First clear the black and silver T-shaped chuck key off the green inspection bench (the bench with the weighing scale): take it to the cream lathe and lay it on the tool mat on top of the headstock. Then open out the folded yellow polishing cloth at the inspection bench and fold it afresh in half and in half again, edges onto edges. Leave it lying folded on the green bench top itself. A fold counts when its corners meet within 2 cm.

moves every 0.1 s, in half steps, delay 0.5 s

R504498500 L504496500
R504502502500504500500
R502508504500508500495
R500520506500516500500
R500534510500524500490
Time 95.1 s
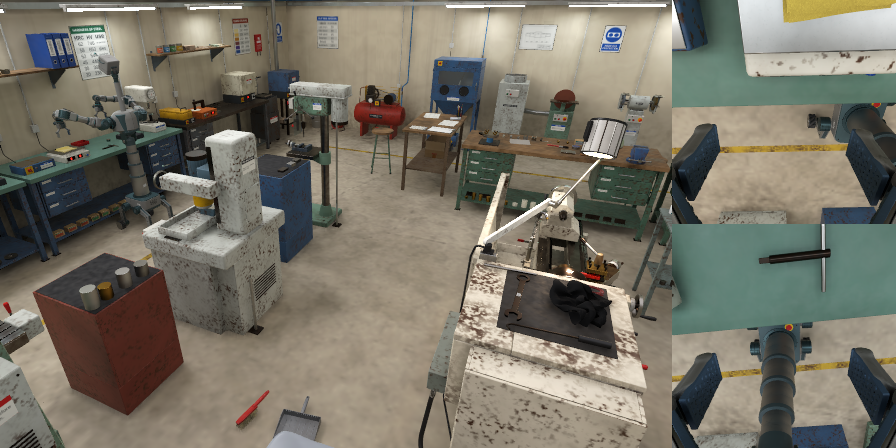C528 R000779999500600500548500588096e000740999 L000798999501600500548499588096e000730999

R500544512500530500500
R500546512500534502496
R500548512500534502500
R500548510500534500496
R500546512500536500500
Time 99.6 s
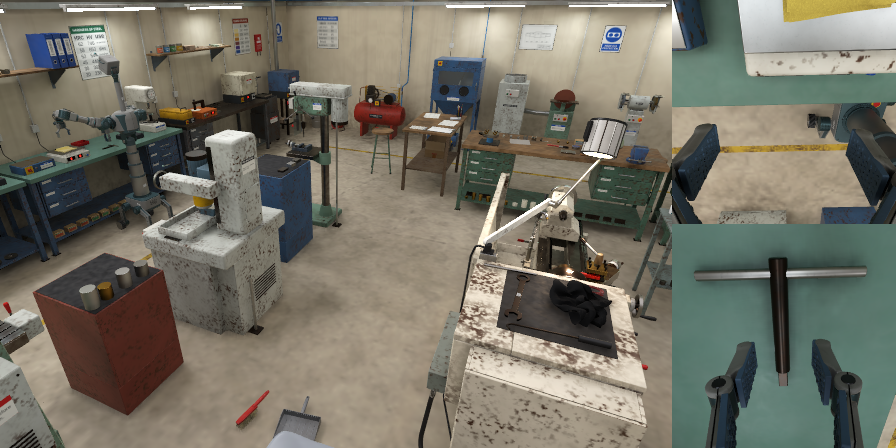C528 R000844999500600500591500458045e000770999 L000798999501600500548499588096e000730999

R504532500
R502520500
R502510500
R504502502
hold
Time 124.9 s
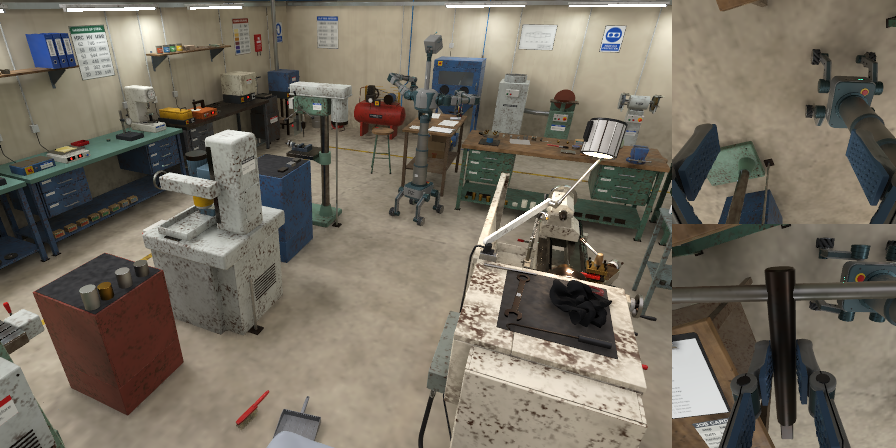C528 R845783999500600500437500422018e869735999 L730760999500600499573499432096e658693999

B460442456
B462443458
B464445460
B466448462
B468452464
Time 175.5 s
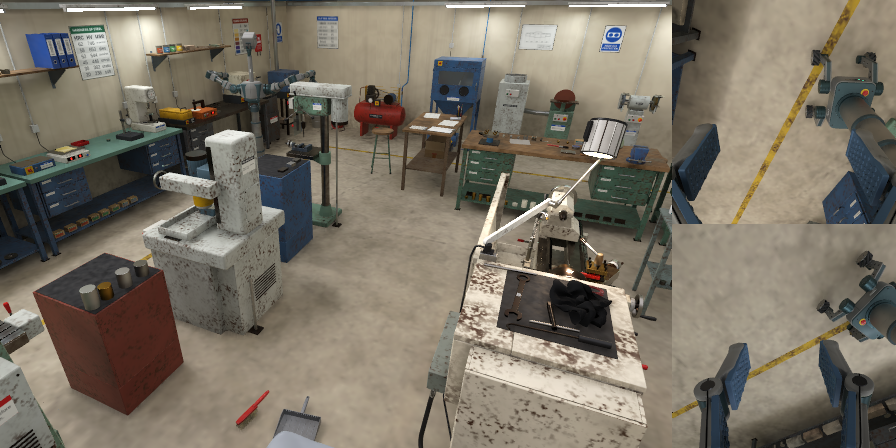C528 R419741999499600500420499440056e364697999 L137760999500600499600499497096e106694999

B450555525
B450555525
B452554525
B453553524
B454551523
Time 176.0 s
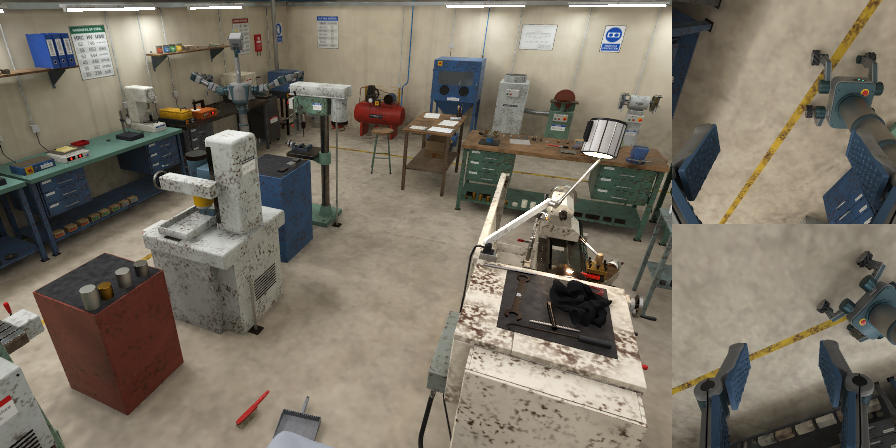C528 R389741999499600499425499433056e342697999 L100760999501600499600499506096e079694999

B455550522
B456549522
B457548522
B459546521
B461544520
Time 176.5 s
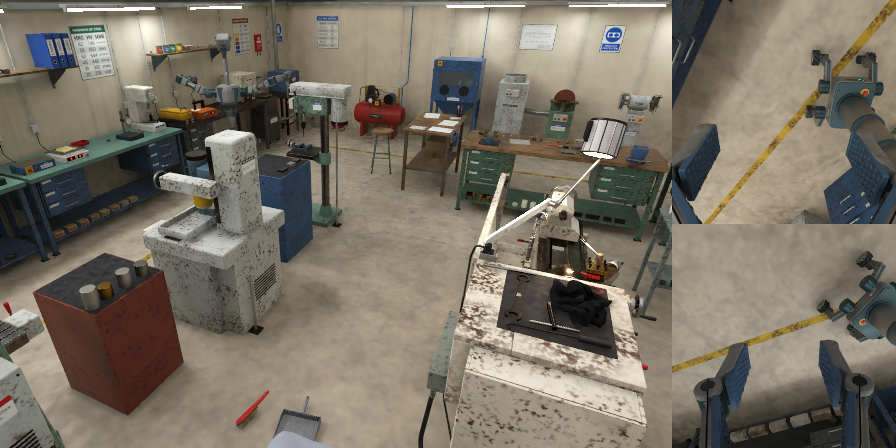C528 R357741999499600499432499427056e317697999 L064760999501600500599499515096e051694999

B462542519
B464540518
B466538517
B468536516
B471534515
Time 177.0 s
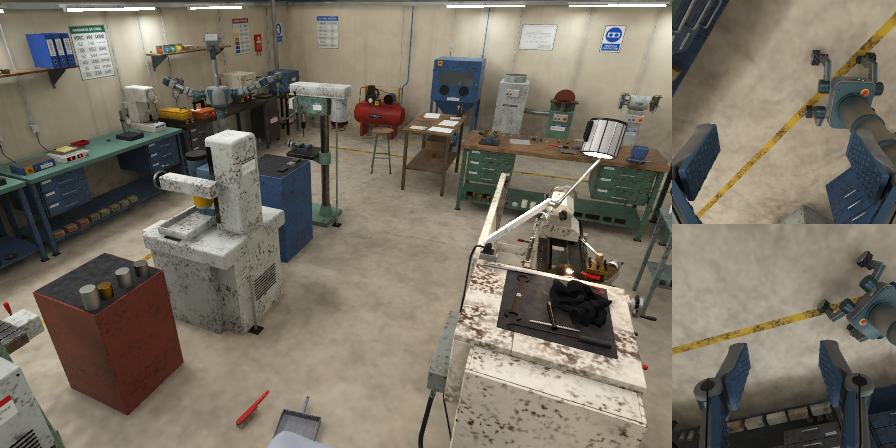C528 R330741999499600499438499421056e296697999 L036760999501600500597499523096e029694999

B473531514
B475529513
B477526512
B479524510
B481521509
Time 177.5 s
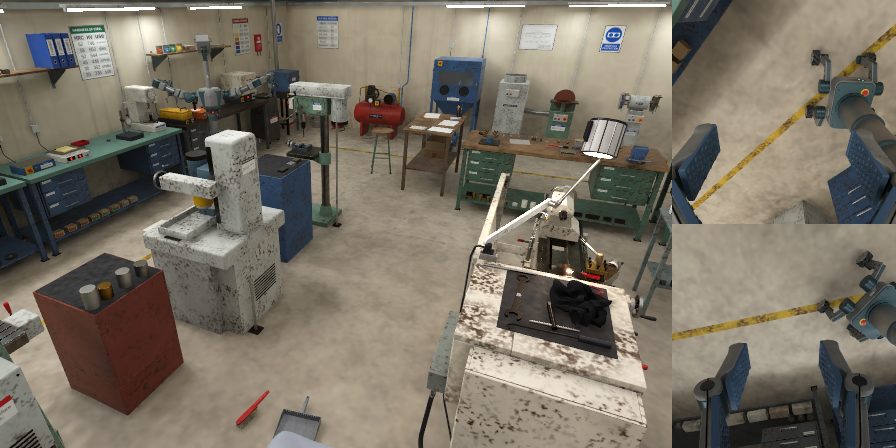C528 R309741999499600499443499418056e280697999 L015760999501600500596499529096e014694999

B484518508
B487515507
B489513506
B491510505
B494507503
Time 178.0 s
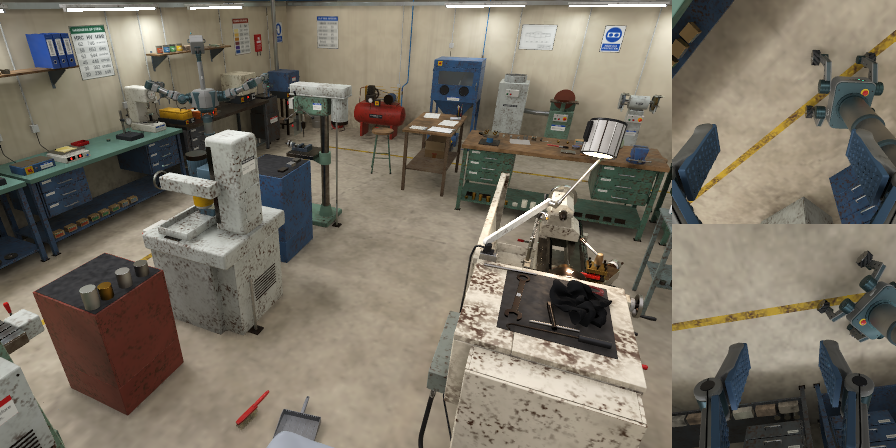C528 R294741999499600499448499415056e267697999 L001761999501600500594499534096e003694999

B497504502
hold
hold
hold
hold
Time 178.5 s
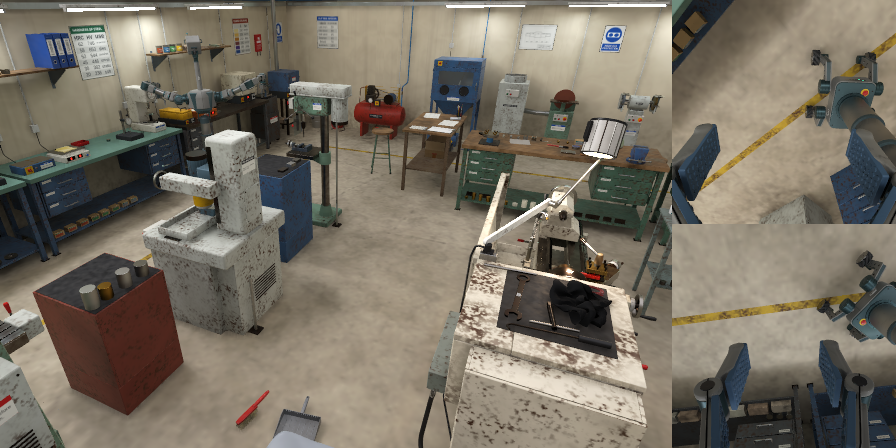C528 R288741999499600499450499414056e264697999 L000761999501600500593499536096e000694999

hold
hold
hold
hold
hold
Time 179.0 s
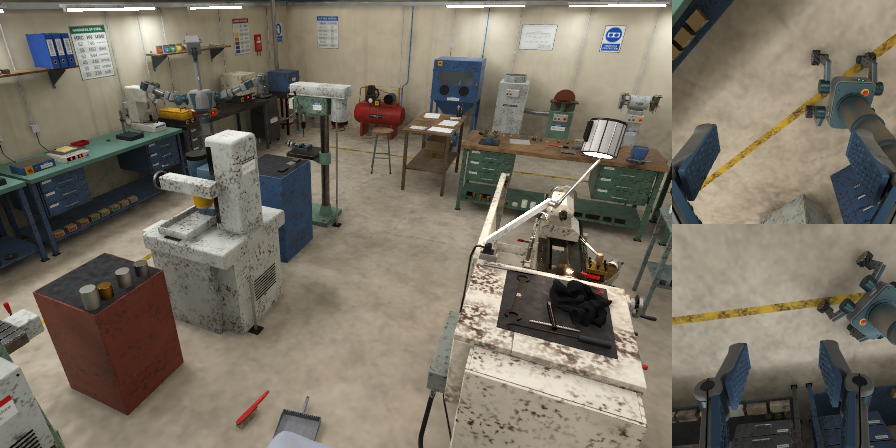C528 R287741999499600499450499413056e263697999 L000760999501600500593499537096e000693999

B500501501
B501505502
B502509504
B502514505
B502519507
B503524509
